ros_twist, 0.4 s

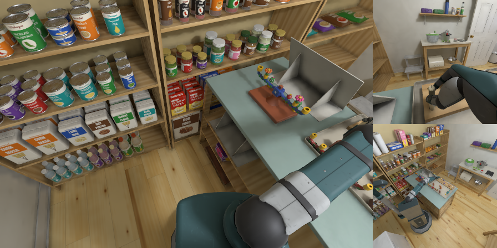R 512 -711 95, 63 -12 -77, -18 -98 0, 3, tips 15 33 124, 16 59 125, 6 44 70. Base. Head 0 54. Camera 13 172 768, 58 0 -81, 0 -100 0

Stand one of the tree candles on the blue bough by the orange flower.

twist: {linear: {x: 0.002, y: 0.011, z: 0.169}, angular: {x: 0.00, y: 0.00, z: 0.00}}
gripper: {position: 0.000}
thumb: {thumb_x: 0.000, thumb_y: 0.000, thumb_z: 0.000}
index: {index_x: 0.000, index_y: 0.000, index_z: 0.000}
middle: {middle_x: 0.000, middle_y: 0.000, middle_z: -0.008}
cmd_vel: {linear: {x: 0.000, y: 0.000}, angular: {z: 0.000}}
head: {pan: 0.00, tilt: 0.00}
